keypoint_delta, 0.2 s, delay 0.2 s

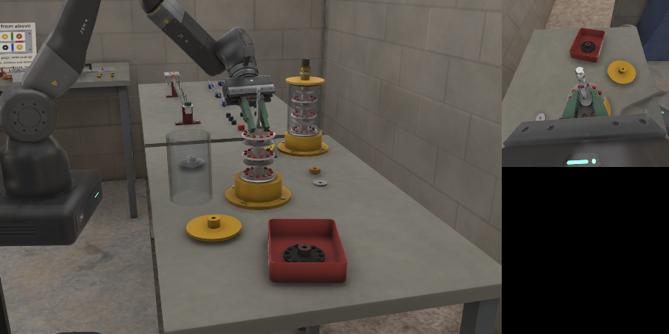R 16 302 1118, 24 71 -67, -94 0 -33, 23. Base. Camera 475, 0 34 94, 100 0 0

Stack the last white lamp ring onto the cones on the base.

R500499500510501504490501497 B500500500
